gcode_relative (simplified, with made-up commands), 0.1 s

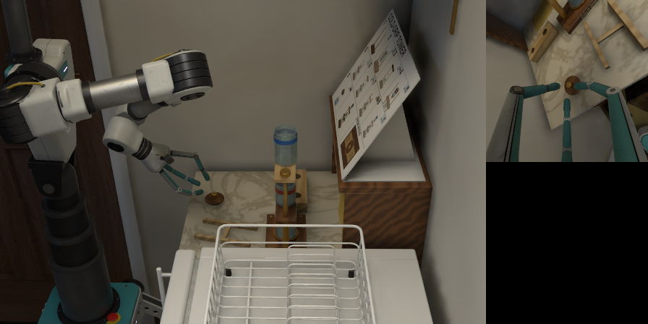R 382 96 70, 67 23 -71, -67 -24 -71, 34, tips 0 -23 199, 20 12 199, -20 11 199. Base. Camera 648 -1399 1134, -8 83 -55, 100 6 -4

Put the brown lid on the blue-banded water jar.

G91 G1 X6.7 Y2.8 Z-6.9 A0.0 B0.0 C0.0 S34.3
